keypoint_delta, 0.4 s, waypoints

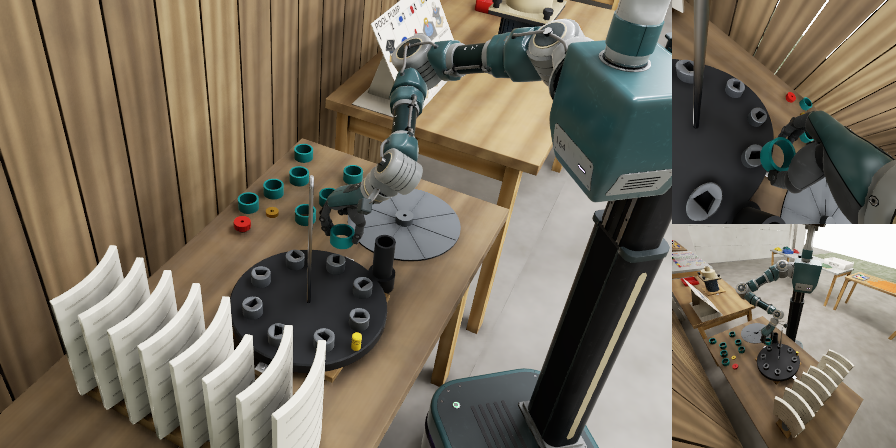R 55 975 1125, -1 100 0, -87 -1 49, 44, tips 15 15 124, 24 75 125, 6 73 125, -10 43 56, -22 41 51. Base. Camera 1801, 3 64 76, 100 -4 0

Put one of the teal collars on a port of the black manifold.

R538501421494499517510500482t501518497i499491498m500491498r500500500l500500500 B500500500
